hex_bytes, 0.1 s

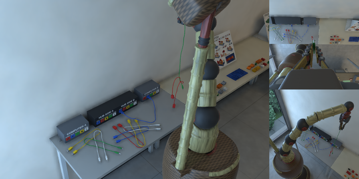R 316 728 1674, 0 100 1, 72 -1 69, 9. Base. Camera 1423, 2 61 79, 100 -3 0

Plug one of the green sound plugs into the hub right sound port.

800800800800800800FF3800800800
